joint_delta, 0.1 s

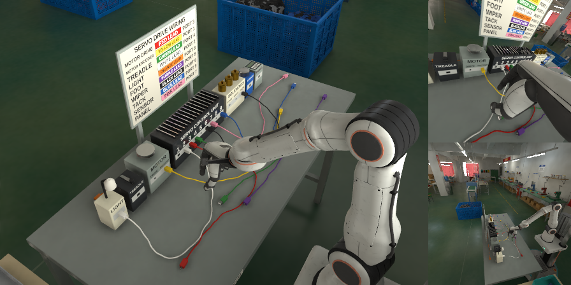R joints 16 3 134 -89 7 118, 587 -131 131, 25 18 -95, 72 -69 6, 25, tips 21 34 176, 22 99 178, 9 62 105, -14 57 94, -30 56 85. Torso joints 516. Base. Camera 86 589 1095, 40 -62 -67, -85 -53 -1

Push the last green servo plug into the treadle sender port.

R566509496455386496499t500500500i500500500m500500500r500500500l500501500
